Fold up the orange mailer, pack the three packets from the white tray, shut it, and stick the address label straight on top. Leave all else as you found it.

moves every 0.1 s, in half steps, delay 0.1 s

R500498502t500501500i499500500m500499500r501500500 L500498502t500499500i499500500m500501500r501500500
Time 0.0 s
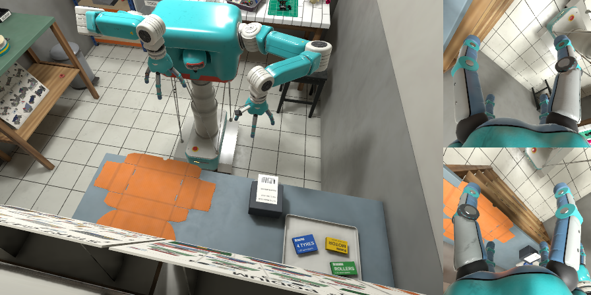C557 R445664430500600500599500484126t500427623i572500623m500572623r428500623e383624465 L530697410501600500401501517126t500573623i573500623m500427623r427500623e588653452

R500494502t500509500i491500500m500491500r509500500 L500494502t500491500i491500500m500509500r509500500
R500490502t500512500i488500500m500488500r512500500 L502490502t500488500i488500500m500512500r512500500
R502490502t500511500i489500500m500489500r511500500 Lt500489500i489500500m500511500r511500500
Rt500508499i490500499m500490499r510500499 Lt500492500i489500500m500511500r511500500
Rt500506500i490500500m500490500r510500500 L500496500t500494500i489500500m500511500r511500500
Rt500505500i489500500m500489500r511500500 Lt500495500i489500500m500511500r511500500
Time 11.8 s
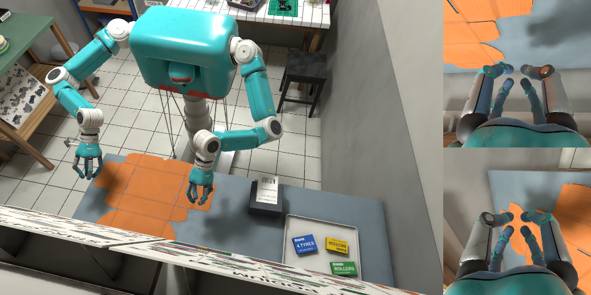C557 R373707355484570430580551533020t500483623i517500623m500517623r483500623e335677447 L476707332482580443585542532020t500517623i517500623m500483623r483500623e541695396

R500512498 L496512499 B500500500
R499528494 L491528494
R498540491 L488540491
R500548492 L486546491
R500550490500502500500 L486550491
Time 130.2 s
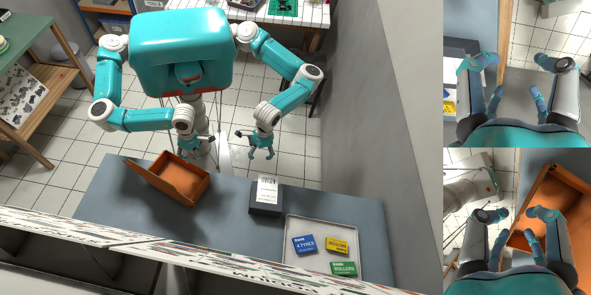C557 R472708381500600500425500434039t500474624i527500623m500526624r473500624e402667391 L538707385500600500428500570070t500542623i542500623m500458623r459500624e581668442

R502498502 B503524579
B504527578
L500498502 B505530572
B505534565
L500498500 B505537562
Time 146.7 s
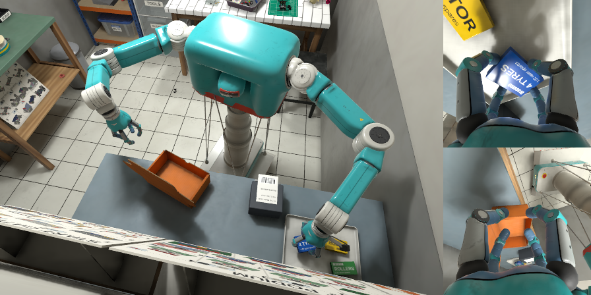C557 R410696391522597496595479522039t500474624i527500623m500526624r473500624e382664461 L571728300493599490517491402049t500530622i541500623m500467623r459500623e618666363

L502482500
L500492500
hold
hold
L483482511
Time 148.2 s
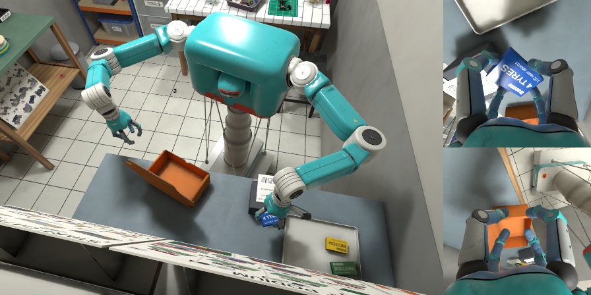C557 R410696391522597496595479522039t500474624i527500623m500526624r473500624e382664461 L534709320492599491523493403049t500530622i541500623m500467623r459500623e603662355

L407496552502496502500
L409496552500496502500
L411496552500496500500
L411496552502496500500
L409496552502496502500
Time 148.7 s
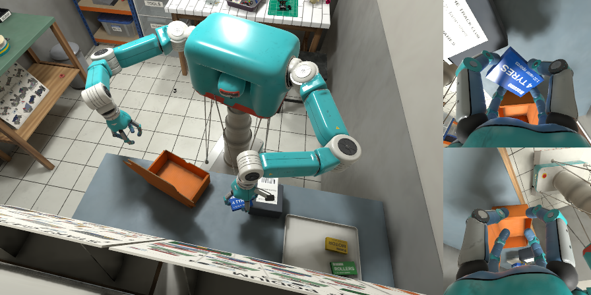C557 R410696391522597496595479522039t500474624i527500623m500526624r473500624e382665461 L508709334492599491527494404049t500530622i541500623m500467623r459500623e583665350

L411496551500496502500
L411496551500496502500
L413498551
L414502549500498500500
L414502547500496500500
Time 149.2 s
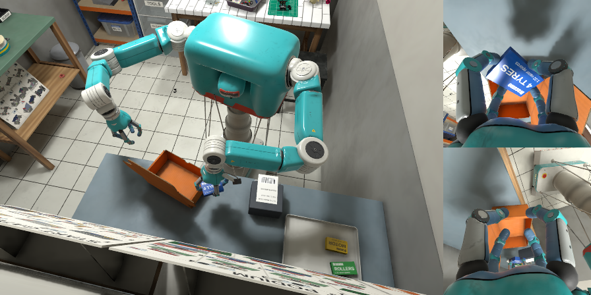C557 R410696391522597496595479522039t500474624i527500623m500526624r473500624e382665461 L483709347492599491530494405049t500530622i541500623m500467623r459500623e559667351

L416502547
L419504546500498502500m501520494
L416504547m501520494
L418504548502498502500m501520494
L418504548m501520493
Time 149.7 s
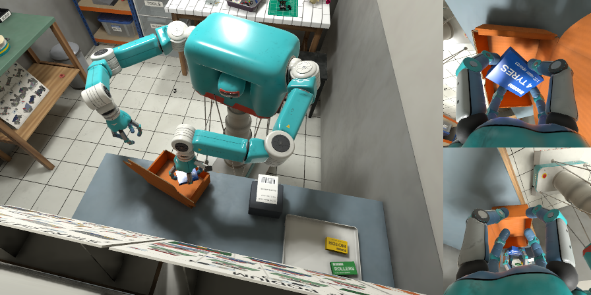C557 R410696391522597496595479522039t500474624i527500623m500526624r473500624e382665461 L460711360491599492533495406049t500530622i541500623m500467623r459500623e536667360

L421506544500498500500m501520493
L426510541m501520493
L442522533500498502500m501520493
L459536522m502520493
L478550509m502520493
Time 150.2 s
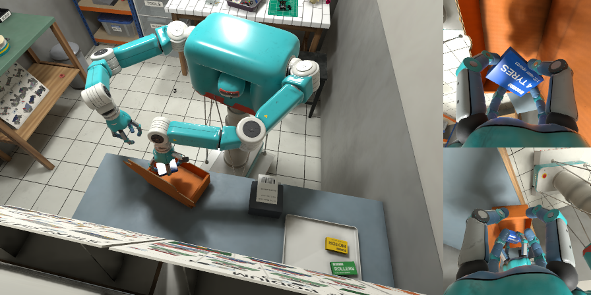C557 R410696391522597496595479522039t500474624i527500623m500526624r473500624e382665461 L441717369491599492534496406049t500530622i541500623m500468623r459500623e519667373

L491558502m502520493
L498558500m502520493
L502552500m502520493
L502540500m502520493e499516506
L500530500m502520493
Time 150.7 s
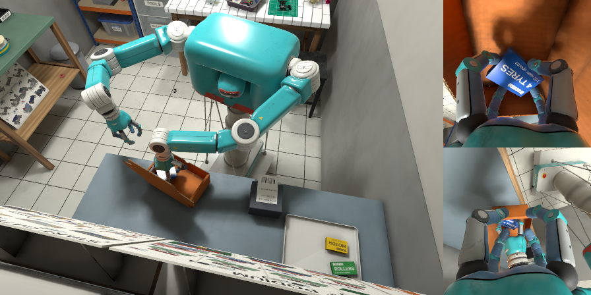C557 R410696391522597496595479522039t500474624i527500623m500526624r473500624e382664461 L440732369491599492534496406049t500530622i541500623m500468623r459500623e517675376

L500522500m502520493
L502514500m502520493
L502506500m502520493
Li480500496m502520493
Lm502520493
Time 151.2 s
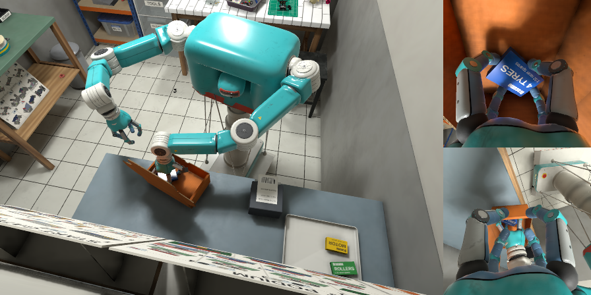C557 R410696392522597496595479522039t500474624i527500623m500526624r473500624e382664461 L440735369491599492534496406049t500530622i541500622m500467623r459500623e517676377

Lm502520493
Lt500491497i485500498m501515495r515500497
L502502500t500497500i495500500m500505499r505500500
Lt500501500i501500500m500499500r499500500
L502496500t500502500i502500500m500498500r498500500
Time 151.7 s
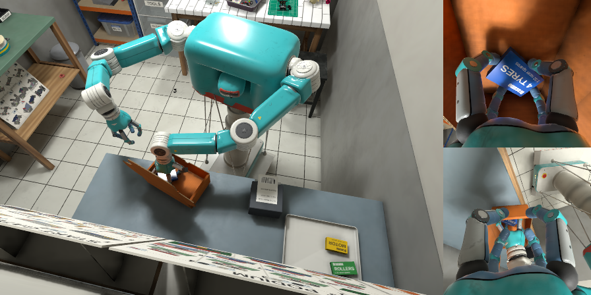C557 R410696391522597496595479522039t500474624i527500623m500526624r473500624e382664461 L440735369491599492534496406051t500531623i542500622m500466623r457500623e517676377

L502488500t500503500i504500501m500497500r497500500
L502468502t500504500i504500500m500496500r497500500
L502448502t500515500i512500500m500486500r489500500
L503430503t500516500i509500500m500486500r491500500
L508422502i505500500r495500500
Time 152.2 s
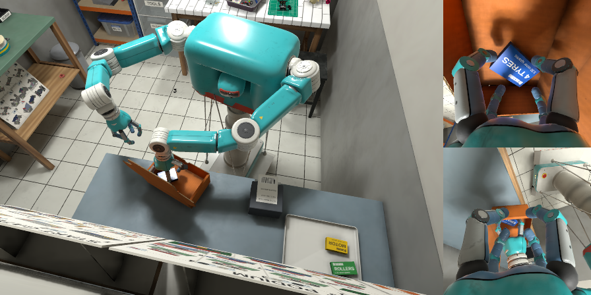C557 R410696391522597496595479522039t500474624i527500623m500526624r473500624e382664461 L440726369490599492534496406075t500544623i552500623m500455623r449500623e518671375

L522428492i498500500r501500500
L541442482500498500500
L564462469i498500500
L580478460500496500500e574498442
L590484454502496500500r501500500e586498443
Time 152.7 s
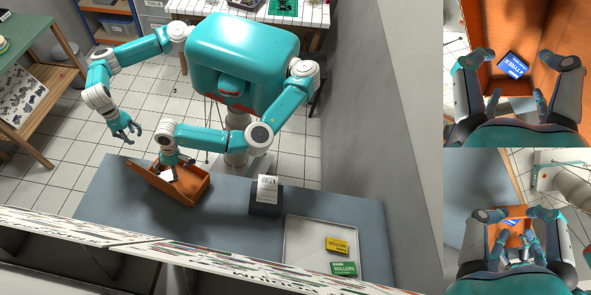C557 R410696391522597496595479522039t500474624i527500623m500526624r473500624e382664461 L456712361490599491536495407086t500550623i550500623m500450623r449500623e531667363

L594486451
L596488451500496498500
L596488451500496500500
L594488451502496500500
L596488451
